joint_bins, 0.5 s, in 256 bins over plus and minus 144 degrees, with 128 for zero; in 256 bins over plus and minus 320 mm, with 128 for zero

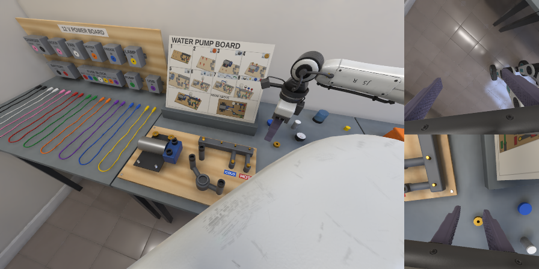R joints 93 103 -97 120 -93 86 -7, 295 -476 83, 1 0 -100, 41 -91 0, 47. L joints 147 84 -118 112 -74 114 -150, 330 430 270, 0 0 -100, 0 -100 0, 128. Torso joints 391. Base. Head -34 49. Camera 134 -44 507, 54 -37 -76, -56 -83 0

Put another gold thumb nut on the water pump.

128 133 124 125 126 124 108 95 128 128 128 128 128 128 128 255 128 128 128 128 128 128
